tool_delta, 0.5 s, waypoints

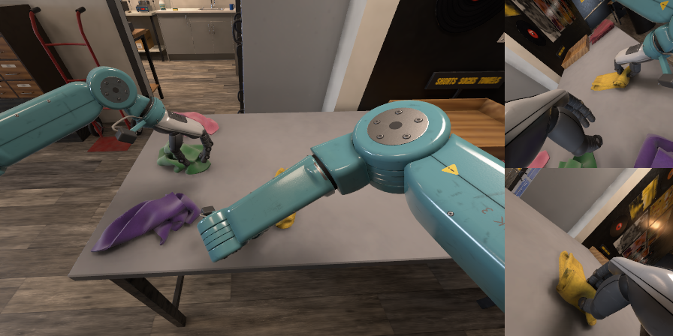R 66 434 300, 30 91 30, 64 -42 64, 8, tips 15 37 123, 21 60 125, 4 61 125. L -147 327 384, 0 100 0, -89 0 -46, 26, tips 15 -26 124, 21 -67 125, 4 -67 125. Base. Head 0 43. Camera 1280, 0 68 73, 100 0 0

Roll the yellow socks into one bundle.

R500500504500500500492t501506499i499492498m500496499 L500500500500500500499t500499500i500500500m500500500 B500500500
